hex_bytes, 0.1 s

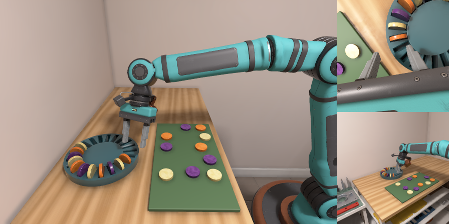R -109 369 513, -14 93 -34, -92 0 40, 58. Base. Camera 455, 1 45 89, 100 -1 0

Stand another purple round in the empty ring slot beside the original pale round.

7AF7C37E07F971B7F6792800800800
